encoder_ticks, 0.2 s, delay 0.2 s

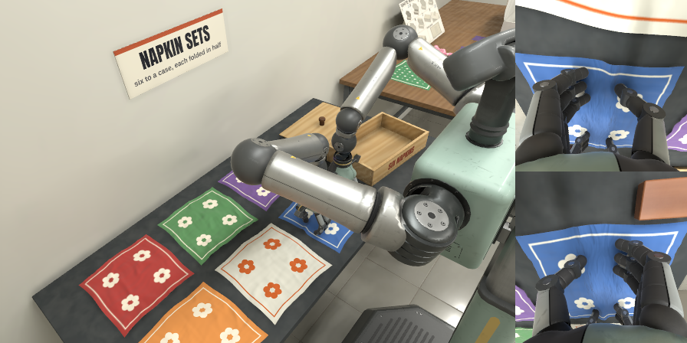R joints 114 17 -126 119 -55 7 8, 421 -78 18, 0 0 -100, -100 1 0, 42, tips 0 -31 145, 23 29 147, 0 28 147, -23 26 146. L joints 107 22 -118 119 -63 5 5, 419 84 19, -1 0 -100, 100 0 -1, 42, tips 0 30 145, 23 -27 147, 0 -30 147, -23 -24 147. Torso joints 652. Base. Camera -48 758 934, 55 -53 -64, -74 -67 -9
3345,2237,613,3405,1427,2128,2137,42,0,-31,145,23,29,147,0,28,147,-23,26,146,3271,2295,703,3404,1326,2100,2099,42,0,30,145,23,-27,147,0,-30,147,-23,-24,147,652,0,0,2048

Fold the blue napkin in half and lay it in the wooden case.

3343,2237,611,3404,1427,2127,2135,27,0,-24,144,23,23,147,0,20,147,-23,18,146,3269,2295,702,3403,1327,2096,2098,22,0,22,145,23,-18,147,0,-28,146,-23,-14,147,651,0,0,2048
